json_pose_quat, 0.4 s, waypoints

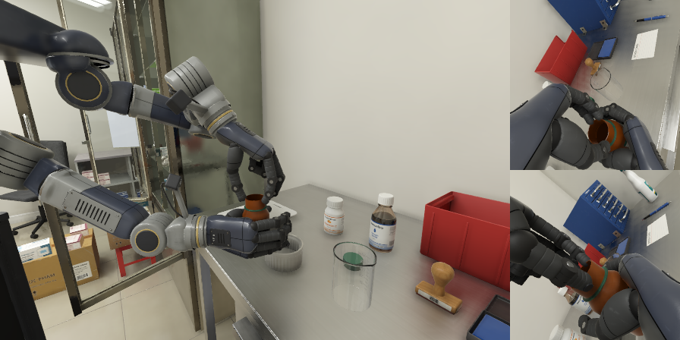R 532 162 137, 65 76 0, 76 -65 0, 40, tips 16 19 124, 21 74 125, 4 75 125, -12 71 122, -28 88 110. L 497 128 190, 0 0 -100, -100 -1 0, 31, tips 16 -25 124, 24 -70 126, 6 -72 125, -10 -43 56, -22 -42 51. Camera 591 -276 344, -21 95 -25, 98 21 -3
{"right": {"position": [0.532, 0.162, 0.137], "rotation": [0.298, -0.641, -0.297, -0.641], "gripper": 0.040, "thumb": [0.016, 0.019, 0.124], "index": [0.021, 0.074, 0.125], "middle": [0.004, 0.075, 0.125], "ring": [-0.012, 0.071, 0.122], "little": [-0.028, 0.088, 0.110]}, "left": {"position": [0.497, 0.128, 0.190], "rotation": [0.001, -0.711, 0.703, -0.002], "gripper": 0.031, "thumb": [0.016, -0.025, 0.124], "index": [0.024, -0.070, 0.126], "middle": [0.006, -0.072, 0.125], "ring": [-0.010, -0.043, 0.056], "little": [-0.022, -0.042, 0.051]}}

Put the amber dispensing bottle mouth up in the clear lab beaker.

{"right": {"position": [0.530, 0.160, 0.137], "rotation": [0.299, -0.641, -0.298, -0.641], "thumb": [0.016, 0.017, 0.124], "index": [0.021, 0.073, 0.125], "middle": [0.004, 0.073, 0.125], "ring": [-0.012, 0.068, 0.122], "little": [-0.027, 0.090, 0.109]}, "left": {"gripper": 0.017, "thumb": [0.016, -0.035, 0.122], "index": [0.023, -0.065, 0.124], "middle": [0.006, -0.067, 0.124], "little": [-0.021, -0.042, 0.051]}}
